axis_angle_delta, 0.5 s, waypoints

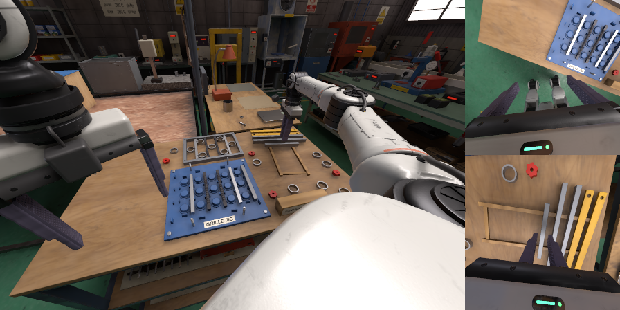R 438 -698 924, 0 1 -100, 76 -64 -1, 27. L 372 -22 1093, 0 0 -100, 0 -100 0, 128. Base. Head -43 39. Camera 133 -59 1342, 57 -53 -63, -68 -73 0

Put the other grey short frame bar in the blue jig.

right position: 0.2 0.1 -3.8; rotation: -1.00 -0.06 0.01 0.4
left position: 0.0 0.0 0.0
